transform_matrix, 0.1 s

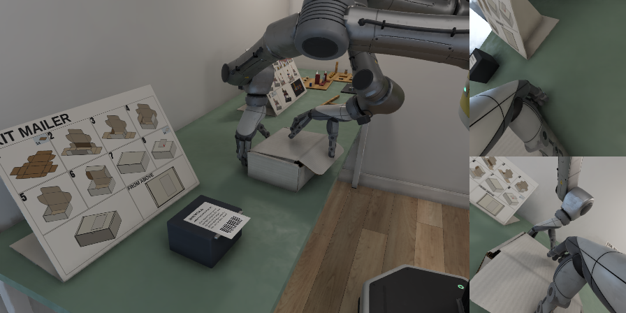R 500 63 876, 29 -7 -95, 92 -24 30, 104, tips 9 -12 132, 25 111 135, 6 113 135, -11 113 132. L 667 44 824, -27 -38 -89, -36 -81 46, 98, tips 9 6 134, 25 -108 135, 6 -108 135, -12 -109 131. Base. Camera 405 978 1282, 30 -84 -45, -94 -33 0
right matrix: 0.253 0.923 0.288 0.500 0.967 -0.243 -0.072 0.063 0.004 0.297 -0.955 0.876; gripper: 0.104; thumb: 0.009 -0.012 0.132; index: 0.025 0.111 0.135; middle: 0.006 0.113 0.135; ring: -0.011 0.113 0.132
left matrix: 0.893 -0.361 -0.269 0.667 -0.443 -0.813 -0.377 0.044 -0.083 0.456 -0.886 0.824; gripper: 0.098; thumb: 0.009 0.006 0.134; index: 0.025 -0.108 0.135; middle: 0.006 -0.108 0.135; ring: -0.012 -0.109 0.131
base: 0.000 0.000 0.000

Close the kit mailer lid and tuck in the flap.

right matrix: 0.254 0.922 0.294 0.501 0.967 -0.242 -0.075 0.063 0.002 0.303 -0.953 0.874; gripper: 0.092; thumb: 0.009 -0.006 0.134; index: 0.025 0.113 0.135; middle: 0.007 0.113 0.135
left matrix: 0.893 -0.361 -0.269 0.666 -0.442 -0.814 -0.377 0.044 -0.083 0.455 -0.886 0.824; thumb: 0.009 0.007 0.133
